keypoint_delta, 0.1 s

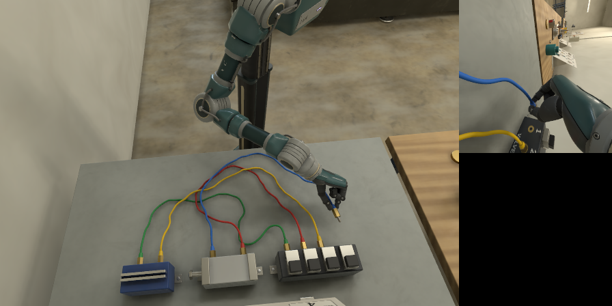R 285 842 332, 17 73 -66, 97 -1 24, 0, tips 15 36 124, 16 57 126, 6 45 63, -10 43 55, -22 42 51. Base. Camera 910, -3 85 53, 100 4 0

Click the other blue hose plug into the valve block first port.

R500506481486499499496499498t501511497i501490497m500500500r500499500l500500500 B500500500
